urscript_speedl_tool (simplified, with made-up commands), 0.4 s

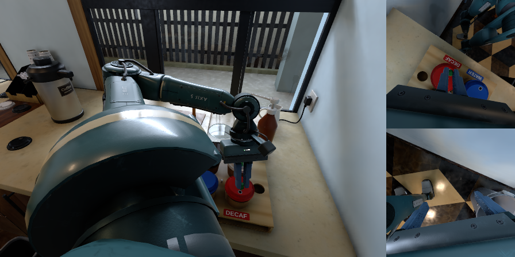R 181 931 -404, 1 100 -1, 36 -1 -93, 110. L 133 412 309, 5 94 -34, -99 1 -11, 11. Base. Head 70 36. Camera 1419, 0 59 80, 100 0 0

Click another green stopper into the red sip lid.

right: speedl(in_tool([0.000, 0.000, 0.000, 0.00, 0.00, 0.00]), a=5)
right: rq_move(0)
left: speedl(in_tool([-0.021, 0.001, 0.058, 0.00, 0.00, 0.00]), a=5)
left: rq_move(239)
set_base([0.000, 0.000, 0.000])
set_head([0.00, 0.00])
